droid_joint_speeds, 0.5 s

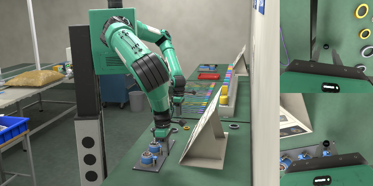R joints 57 69 -121 132 27 -60 106, 261 -319 84, 8 -3 -100, -33 -95 0, 23. L joints 68 53 -123 113 -129 52 -123, 379 283 44, -1 -1 -100, -34 -94 1, 40. Torso joints 835. Base. Camera 195 -1530 684, -3 96 -26, 100 2 -5

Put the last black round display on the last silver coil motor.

[-0.29, -0.18, -0.07, 0.18, -0.48, -0.32, 0.39, 1.00, 0.00, 0.00, 0.00, 0.00, 0.00, 0.00, 0.00, 0.64, 0.002, 0.000, 0.000, 0.000]
